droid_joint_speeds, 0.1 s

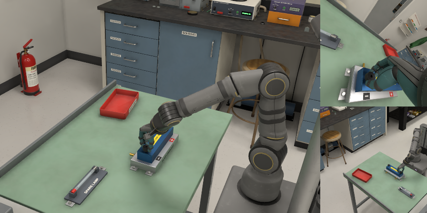R joints 8 2 31 119 -44 47 83, 455 81 83, -1 0 -100, 84 -55 -1, 16, tips 12 24 104, 18 55 106, 3 52 104. Torso joints 468. Base. Camera 43 1015 842, 32 -80 -50, -92 -40 5

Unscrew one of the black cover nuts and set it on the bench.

[-0.09, -0.20, -0.61, 0.21, 1.85, -0.87, -3.05, 0.98, 0.000, 0.000, 0.000, 0.000, 0.000, 0.000, 0.000, 0.000, 0.000, 0.000, 0.001, -0.001, -0.01]
